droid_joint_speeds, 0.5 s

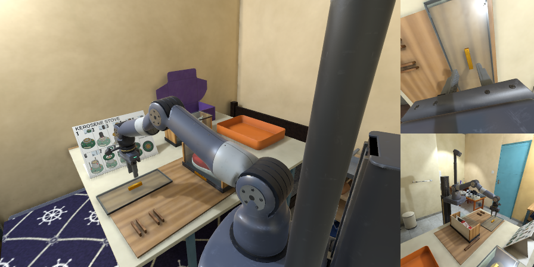R joints 7 76 33 0 71 -85, 710 -82 895, 0 0 -100, 98 -21 0, 44. Torso joints 581. Base. Camera -65 440 1480, 53 -74 -41, -83 -56 -4

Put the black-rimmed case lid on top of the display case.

[0.00, 0.03, -0.05, 0.00, 0.01, 0.08, 0.60, 0.000, 0.000, 0.000, 0.000]
